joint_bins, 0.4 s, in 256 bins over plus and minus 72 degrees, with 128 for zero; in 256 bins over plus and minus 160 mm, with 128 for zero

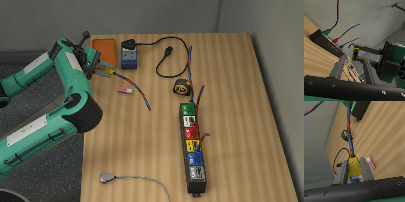R joints 118 20 -111 101 -119 88 -15, 691 -99 184, 73 -34 -59, -68 -26 -69, 27. L joints 41 5 -17 85 -78 59 -13, 688 -25 161, 16 -97 20, -71 3 70, 44. Torso joints 515. Camera 27 -1163 1429, 42 51 -75, 79 -62 2

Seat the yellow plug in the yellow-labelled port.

128 128 128 128 128 128 128 0 129 127 127 128 127 127 128 102 128
